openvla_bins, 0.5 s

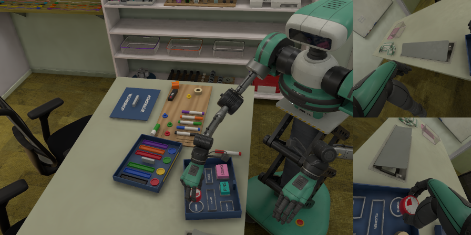R 77 307 1374, 6 77 63, -50 58 -65, 43, tips 15 17 124, 24 74 125, 6 76 125, -10 43 56, -22 42 51. L 365 291 1117, 5 78 63, 79 -42 46, 96, tips 15 12 123, 21 -106 124, 4 -106 125, -13 -107 122, -28 -104 102. Base. Camera 1196, -6 -77 -63

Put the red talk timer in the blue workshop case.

128 136 129 128 128 127 77 128 128 128 128 128 128 128 128 128 128 128 128 128 128 128 128 128 128 128 128 128 255 128 128 128 128 128 128 128 128 128 128 128 128 128 128 128 128 128 128
